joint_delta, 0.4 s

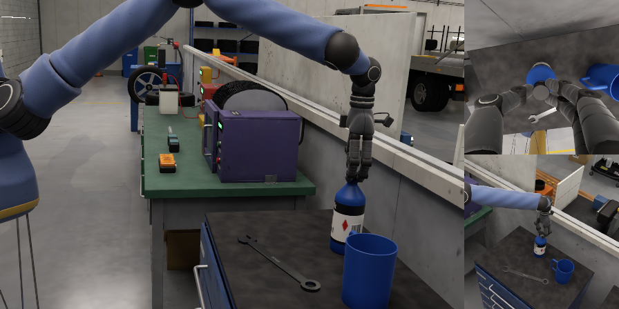R joints 144 35 117 70 37 58 -67, 520 -1021 1123, 1 0 -100, -84 -53 -1, 19, tips 0 -25 176, 15 16 176, -15 17 176. Torso joints 635. Camera -656 -1427 1477, 80 54 -26, 57 -82 4

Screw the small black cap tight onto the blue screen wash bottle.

R551515574526280516860486t500520492i500488496m500487496 T499
